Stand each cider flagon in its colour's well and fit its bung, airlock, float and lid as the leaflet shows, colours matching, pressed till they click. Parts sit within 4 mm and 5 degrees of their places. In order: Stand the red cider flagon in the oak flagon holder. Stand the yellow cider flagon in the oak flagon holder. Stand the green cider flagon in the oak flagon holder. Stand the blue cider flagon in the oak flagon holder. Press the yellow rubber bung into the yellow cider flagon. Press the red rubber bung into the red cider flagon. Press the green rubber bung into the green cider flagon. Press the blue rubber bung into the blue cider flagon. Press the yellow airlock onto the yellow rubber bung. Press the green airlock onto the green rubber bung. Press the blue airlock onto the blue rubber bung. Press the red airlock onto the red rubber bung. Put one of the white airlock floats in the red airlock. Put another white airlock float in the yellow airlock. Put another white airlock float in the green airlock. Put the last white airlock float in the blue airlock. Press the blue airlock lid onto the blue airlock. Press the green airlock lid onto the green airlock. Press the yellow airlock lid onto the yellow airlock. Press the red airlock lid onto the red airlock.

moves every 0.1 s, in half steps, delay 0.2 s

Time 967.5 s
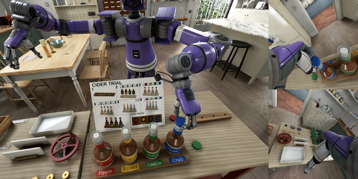C539 R375559381500600500465500406096t515488623i521606624m504606625r487607622e380541473 L548600322500600500467500594040t516481625i525426625m507426625r490457556e600554392

L500502500t500502500i500498500m500498500
L500490500t500509499i500492500m500492500r500502504
L500476500t500509500i499492500m500492500r500503506
L503472500t500506500i499495500m500495500r500503507
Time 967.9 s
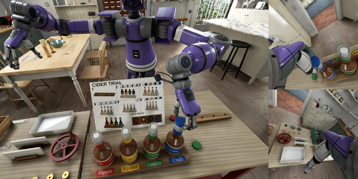C539 R375559381500600500465500406096t515488623i521606624m504606625r487607622e380541473 L548601322500600501467499594045t516483625i525423625m507423625r490457556e600554392

L504478502t500501500m499500500r500501505
L520492504500504500500r500500504
L538510507500506500500
L559532509500508500500
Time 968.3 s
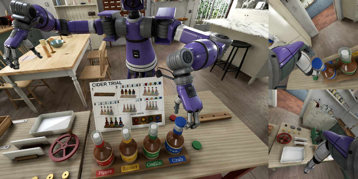C539 R375559381500600500465500406096t515488623i521606624m504606625r487607622e380541473 L549596323500600500467500595058t515490624i524417625m506417625r490460564e602552393

L573552510500508500500r500500501
L580578509500508500500
L579596508499506501500
L570608507499504501500
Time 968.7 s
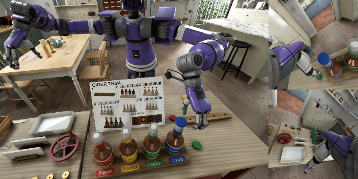C539 R375559381500600500465500406096t515488623i521606624m504606625r487607622e380541473 L562604324500600500473500596058t515490624i524417625m506417625r490460566e611552402

L562612507
L555610508500502500500
L544602507e498516504
L531592508500502500500
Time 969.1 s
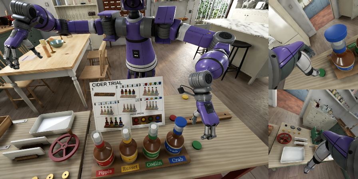C539 R375559381500600500465500406096t515488623i521606624m504606625r487607622e380541473 L576626326500600500475500597058t515490624i524417625m506417625r490460566e614556408

L518574503
L511556504
L503536500
L500518500
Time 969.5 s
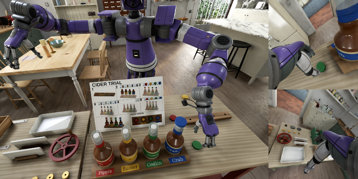C539 R375559381500600500465500406096t515488623i521606624m504606625r487607622e380540473 L582644327500600501477499597058t515490624i524417625m506417625r490460566e612560407

hold
L500500500
hold
L500502500
L500508500
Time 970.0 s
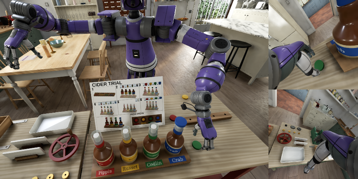C539 R375559381500600500465500406096t515488623i521606624m504606625r487607622e380540473 L582648327500600500477500597058t515490624i524417625m506417625r490460566e611561406

L500518500
L500532500
L500540500
L500536500
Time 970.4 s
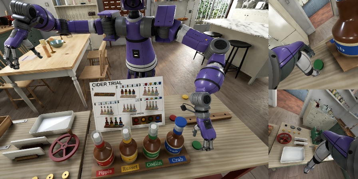C539 R375559381500600500465500406096t515488623i521606624m504606625r487607622e380540473 L582651327500600500477500597058t515490624i524417625m506417625r490460566e610563405

L500524500t500497500i500503500m500503500
L500514500t500495500i500502500m500502500
L500510500t500490500i500504500m500504500r500500498
Lt499496500i500504500m500504500r500501500
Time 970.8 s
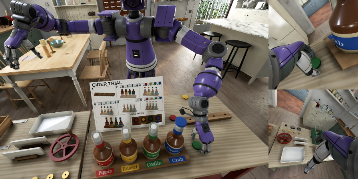C539 R375559381500600500465500406096t515488623i521606624m504606625r487607622e380540473 L582657327500600500476500597053t516487624i524419625m506419625r490460566e608567405

Lt499496500i500505500m500505500r500500501
Lt500497500i500505500m500505500r500500501
Li500505500m500505500
Lt500501500i500505500m501500500
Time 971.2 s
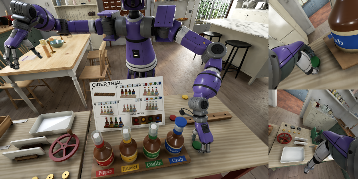C539 R375559381500600500465500406096t515488623i521606624m504606625r487607622e380540473 L582658327500600500476500597042t515481624i524424625m506424625r490460566e608567404

Lt500497500i500501500m500501500
Lt501488498i499504499m500505498r500500498
Lt502480496i499507498m500509497r500500497
Lt502480495i499509498m500509497r500500497
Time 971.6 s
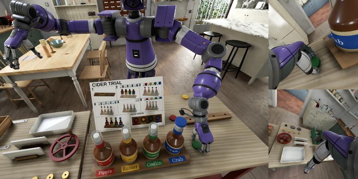C539 R375559381500600500465500406096t515488623i521606624m504606625r487607622e380540473 L582658327500600500477500597040t515481624i524426625m506426625r490460566e608567405

L500498500t501480495i499510498m500510497r500500497
L500488500m500510498r500500497
L500474500t501481496r500500497
L500454500r500500497
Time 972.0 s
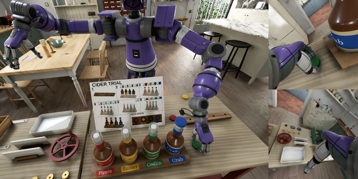C539 R375559381500600500465500406096t515488623i521606624m504606625r487607622e380540473 L582657327500600500477500597038t515479624i524426625m507426625r490460562e609566405

L499438501
L497418500m499510497r500499497
L493402501500502500500
L487384501
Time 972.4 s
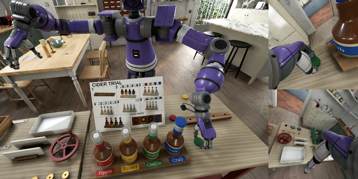C539 R375559381500600500465500406096t515488623i521606624m504606625r487607622e380540473 L582644327500600500476500597038t515479624i524426625m506427625r490460558e612560407

L482378500r500499499
L473372500501502501500
L465378496501504501500e504466499
L451378490500510500500r500499499
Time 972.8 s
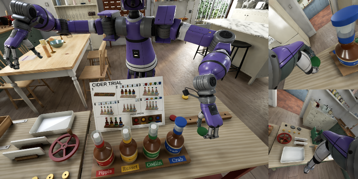C539 R375559381500600500465500406096t515488623i521606624m504606625r487607622e380540473 L578619327500600500478500597038t515479624i524426625m506427625r490458556e617552410

L439386482501516499500
L424402471501526499500
L409420461500534500500
L392446457501544501500
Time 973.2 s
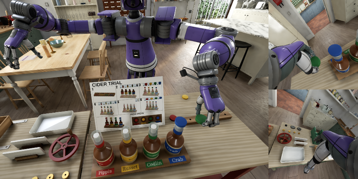C539 R375559381500600500465500406096t515488623i521606624m504606625r487607622e380540473 L566596324500600500489500599038t515479624i524426625m506427625r490457555e613548405

L385472458501550501500
L379494469500552500500e437506441
L382512484497546500500e442508450
L395522499497536500500e451512463
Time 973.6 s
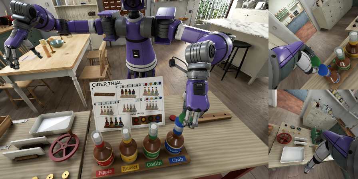C539 R375559381500600500465500406096t515488623i521606624m504606625r487607622e380540473 L542588315500600501524499597038t515479624i524426625m506427625r490457555e601550392

L411526512500526500500
L437518513499516501500
L460520512500510503500
L480516507
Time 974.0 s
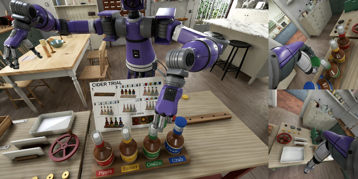C539 R375559381500600500465500406096t515488623i521606624m504606625r487607622e380540473 L523593317501600500543500590038t515479624i524426625m506427625r490457555e592552385

L494516502t500481495
L500512500
hold
hold
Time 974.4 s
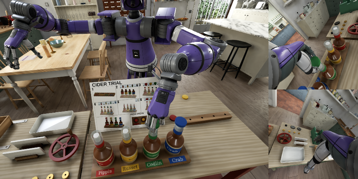C539 R375559381500600500465500406096t515488623i521606624m504606625r487607622e380541473 L520596318499600500545500589038t514479624i524426625m506427625r490457555e591554385

hold
L501506507483500496500
L501512513471500494500
L499512511478500496500
L500508503
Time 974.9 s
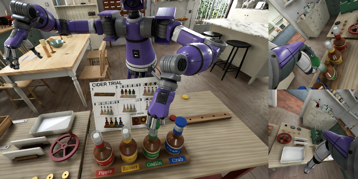C539 R375559381500600500465500406096t515488623i521606624m504606625r487607622e380541473 L520597318501600492545506589038t514479624i524426625m506427625r490457555e594555387

L499508496
L499506490506500500500
L501504489518500503500
L502504490525500504500
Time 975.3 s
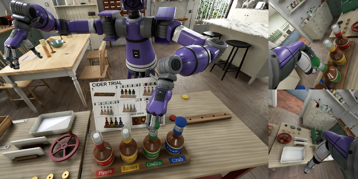C539 R375559381500600500465500406096t515488623i521606624m504606625r487607622e380541473 L520599318502599486545511589038t514479624i524426625m506427625r490457555e594556387

L502506496518500503500
L500508500
hold
hold
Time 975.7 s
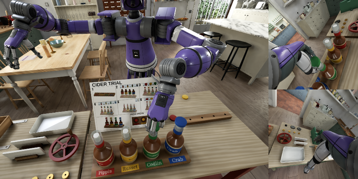C539 R375559381500600500465500406096t515488623i521606624m504606625r487607622e380540473 L520600317500600500545500589038t514480624i524426625m506427625r490457555e591556385

L500500500
hold
L500502500t502476494i499512498m500512497r500500501
L500508500t504463488i498519496m500518494
L500514500t505460485i498521495m500520493
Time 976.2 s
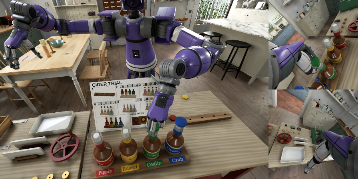C539 R375559381500600500465500406096t515488623i521606624m504606625r487607622e380541473 L520600317501600499545500589038t514479624i524426625m506427625r490457556e591556385

L500518500t505458484i497522494m500521492
L501522501
hold
hold
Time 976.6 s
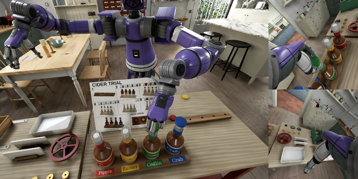C539 R375559382500600500465500406096t515488623i521606624m504606625r487607622e380540473 L520601317500600498545501589037t514479624i524428625m507428625r490457556e591556386

L500512500
L500504500
L500500500
L501496501
hold
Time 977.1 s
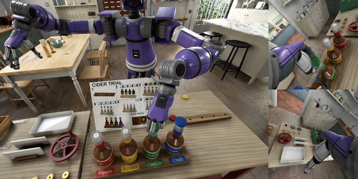C539 R375559381500600500465500406096t515488623i521606624m504606625r487607622e380541473 L520601317501600499545500589037t514480624i524428625m507428625r490457556e591556385

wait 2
Lt506458483m499520493r500500499
L500498500t505467489i498516496m499515495
L500500500t501488498i499506499m500505499r500499500
L500502500t500501500i500499500m501500500r500500501
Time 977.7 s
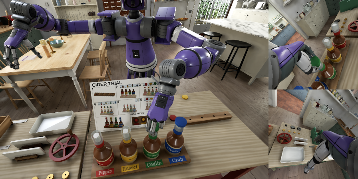C539 R375559381500600500465500406096t515488623i521606624m504606625r487607622e380540473 L521600317501600499545500589037t514479624i524427625m507428625r490457556e591556385

L500504500t499501500m500499500
Lt500501500i500498500m500499500
Lt500502500i500498500m500498500
L500500500t500506500i500495500m500495500r500501501
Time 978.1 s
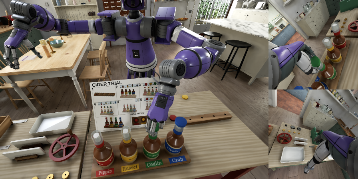C539 R375559381500600500465500406096t515488623i521606624m504606625r487607622e380540473 L521601317501600499545500589042t514482624i524425625m507426626r490457556e591556385

L500490500t500510500i500491500m500490500r500502505e501488499
L500478500t501506500i500494500m500493500r500502506
L501472501r500501506
L502474506500502500500m499500500r500501504
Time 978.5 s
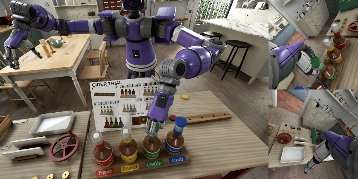C539 R375559381500600500465500406096t515488623i521606624m504606625r487607622e380540473 L521599317501600499545500589058t514490625i524417625m507417626r490459561e591554385

L512476516500510500500t500499500r500500503
L524480533500518500500r500500502
L541484555501530501500
L554488573503540500500
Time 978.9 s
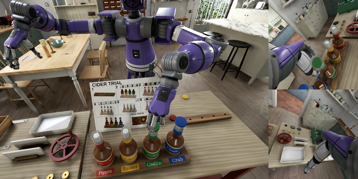C539 R375559381500600500465500406096t515488623i521606624m504606625r487607622e380540473 L523594321501600499551501586058t515490624i524417625m506417626r490460565e595553387

L567496588500546500500
L573508598500550500500
L575520599503550500500
L575528597503548500500
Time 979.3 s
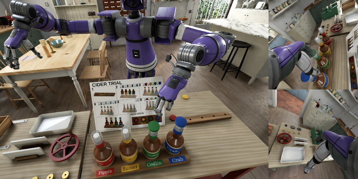C539 R375559381500600500465500406096t515488623i521606624m504606625r487607622e380540473 L536593339501600499575501566057t515489624i524417625m506417626r490460566e611550402

L574536595503546500500
L571544595503544500500
L571552595503544500500
L571558592501542501500
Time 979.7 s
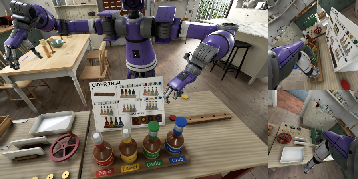C539 R375559381500600500465500406096t515488623i521606624m504606625r487607622e380540473 L551600358501600499593500538057t515489624i524417625m506417626r490460566e622543421

L568560589501540501500e518476562
L567564588501538499500
L566566586501538499500
L565570589501538499500
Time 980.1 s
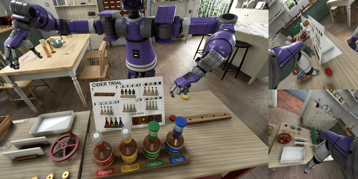C539 R375559381500600500465500406096t515488623i521606624m504606625r487607622e380540473 L565612377500600499600500510057t515489624i524417625m506417626r490460566e627537434

L563568583501536501500
L562570582501536499500
L563574583501536499500
L560572583501534499500
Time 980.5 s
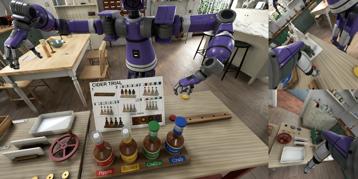C539 R375559381500600500465500406096t515488623i521606624m504606625r487607622e380540473 L579627396500600499599500483057t515489624i524417625m506417626r490460566e627535440

L559568579500532500500
L552560571500530500500
L543548561500526500500
L536540553500522497500
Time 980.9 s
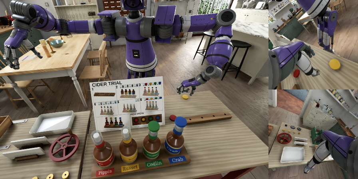C539 R375559381500600500465500406096t515488623i521606624m504606625r487607622e380540473 L591641412499600500592501461057t515489624i524417625m506417626r490460566e627535440

L526526538500516497500
L518518527501512499500
L509508513500506500500
hold
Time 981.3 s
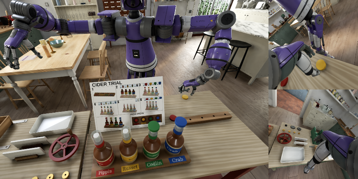C539 R375559381500600500465500406096t515488623i521606624m504606625r487607622e380540473 L597647421500600500586500449057t515489624i524417625m506417626r490460566e627536439

hold
hold
L499508499
L499518499
L500532500
